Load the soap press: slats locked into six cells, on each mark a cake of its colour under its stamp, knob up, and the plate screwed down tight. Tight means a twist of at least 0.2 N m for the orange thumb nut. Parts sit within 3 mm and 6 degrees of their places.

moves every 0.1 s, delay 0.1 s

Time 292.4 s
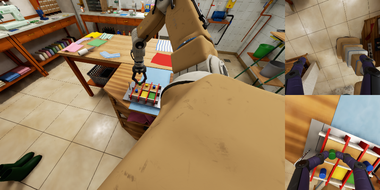C550 R492621379501600499600499504013t500484645i500514646e523509355 L385556195500600500551500586126t500575646i500426647e418479149 E440550

hold
hold
R501498499
hold
hold
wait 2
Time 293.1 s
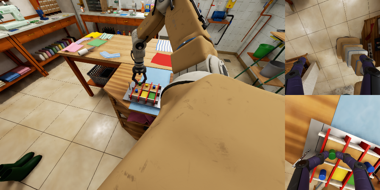C550 R492622379501600499600499504013t500484645i500514646e523510356 L385556195500600500551500586126t500575646i500426647e418479149 E440550

hold
Rt500510496i500486494
Rt500502499i500497499
Rt500498500i500502500
Rt500496500i500503500
R500499498t500493500i500508500
Rt500492500i500509500
Rt500496501i500507501
hold
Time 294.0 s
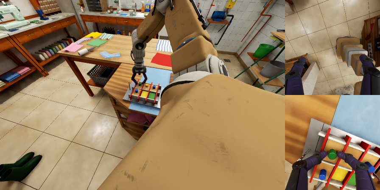C550 R492622378501600499600499504027t500477645i500521646e523510356 L385556195500600500551500586126t500575646i500426647e418479149 E440550

R501496499
R501489499
R504481498
R511471497500502500500
R522468495500505500500
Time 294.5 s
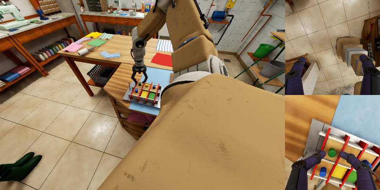C550 R492618378500600499600500504032t500476646i500524647e525507355 L385556195500600500551500586126t500575646i500426647e418479148 E440550

R536474493500509500500
R548483491500512500500
R554490490500513499500
R558494489500514499500
R559496489500514499500
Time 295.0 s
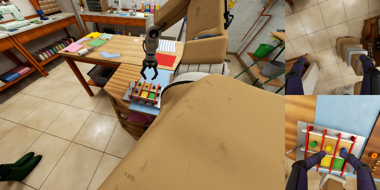C550 R511608375499600499599501488032t500476646i500524647e546500349 L385556195500600500551500586126t500575646i500426647e418479149 E440550

R560498488500515499500e534490479
R559498488500514499500
R559498488500514499500
R559498488500514499500
R559498488500514499500
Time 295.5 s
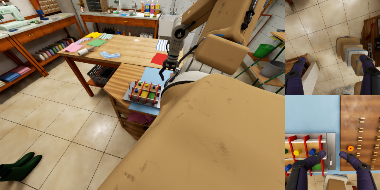C550 R541607370499600500593501463032t500476646i500524647e564496338 L385556195500600500551500586126t500575646i500426647e417479149 E440550

R558498488500514500500
R559499488500514500500
R558499489500514499500
R558498489500514499500
R553498490500513499500
